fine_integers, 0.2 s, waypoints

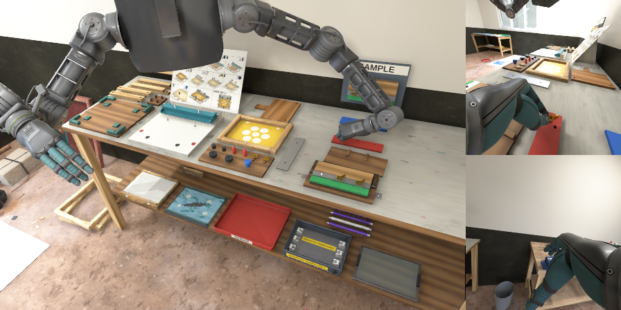R 630 -201 429, 9 51 -86, 84 43 34, 96, tips 15 -12 123, 21 106 124, 4 106 125, -13 107 122. L 154 604 48, -61 -2 -79, 0 100 -3, 0, tips 14 -38 124, 17 -50 125, 6 -43 67, -10 -41 60. Base. Camera 1230 104 869, -79 3 -62, 11 99 -9
63006,-20062,42878,-13951,-25008,-7528,9600,1493,-1203,12306,2112,10564,12424,394,10632,12533,-1255,10667,12163,15416,60388,4780,-60,-24871,335,0,1431,-3810,12392,1688,-4991,12520,635,-4327,6745,-988,-4066,5963,0,0,0

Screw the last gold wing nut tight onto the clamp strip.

63009,-20084,42879,-13955,-25011,-7522,9600,1492,-1200,12307,2113,10562,12425,393,10631,12533,-1256,10666,12164,16805,59158,5530,3845,-24627,1598,7,1780,-5969,11482,2117,-2787,11455,634,-4326,6490,-989,-4114,5793,0,-6,-2
